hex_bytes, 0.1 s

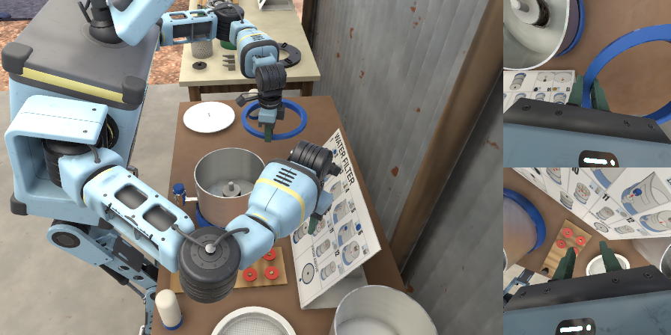R 115 743 574, -1 100 0, 78 1 -62, 45. L 46 757 926, 0 100 0, 19 0 98, 15. Base. Camera 962, -1 69 72, 100 1 0

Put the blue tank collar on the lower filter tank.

80080080080080080096182B73B7A67F2801693FFF800800800
